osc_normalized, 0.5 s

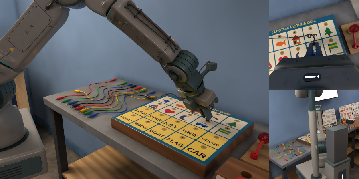R 648 -296 887, 58 4 -82, 6 -100 0, 9. Base. Camera 96 -759 1222, 48 81 -34, 86 -51 0

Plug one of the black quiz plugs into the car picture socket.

[0.000, 0.000, 0.028, 0.000, 0.000, 0.000, 1.00, 0.000, 0.000, 0.000]
